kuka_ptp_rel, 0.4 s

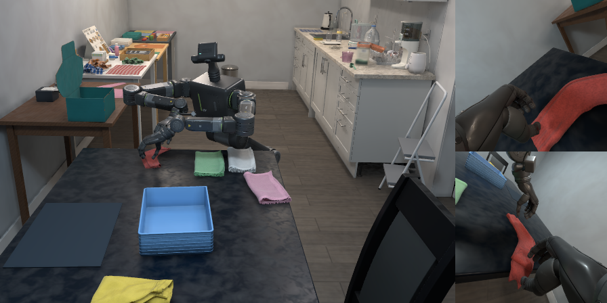R joints 102 27 -100 142 26 -101 105, 428 -35 796, 32 5 -95, 94 14 32, 41, tips 15 19 124, 21 75 125, 4 75 125, -13 75 122, -28 77 109. L joints 101 40 -88 91 85 -41 3, 636 83 812, 14 -16 -98, -65 73 -21, 29, tips 15 -25 124, 21 -69 125, 4 -69 125, -12 -69 122, -28 -71 109. Torso joints 132. Base. Camera 1905 1647 1632, -71 -60 -37, -65 76 2

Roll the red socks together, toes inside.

R: PTP_REL {A1 -1.33, A2 -1.78, A3 -3.10, A4 0.45, A5 -4.01, A6 -1.90, A7 2.15}
R: GRIP(53.0)
R: SET_thumb({thumb_x 0.9, thumb_y -6.0, thumb_z 0.0})
R: SET_index({index_x 0.0, index_y 5.6, index_z 0.0})
R: SET_middle({middle_x 0.0, middle_y 5.6, middle_z 0.0})
R: SET_ring({ring_x 0.0, ring_y 5.5, ring_z 0.0})
R: SET_little({little_x 0.9, little_y 4.2, little_z 0.1})
L: PTP_REL {A1 -0.22, A2 -0.06, A3 -0.07, A4 -0.14, A5 -0.01, A6 0.15, A7 -0.11}
L: GRIP(28.8)
SET_torso({t1 1.1})
